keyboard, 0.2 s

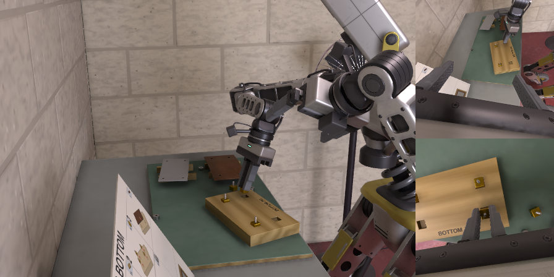R 92 510 1167, -31 94 -16, -45 0 89, 17. L 165 240 815, -43 56 71, 89 41 21, 110. Base. Camera 585, 0 31 95, 100 2 0

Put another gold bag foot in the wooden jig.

R> f6 x17
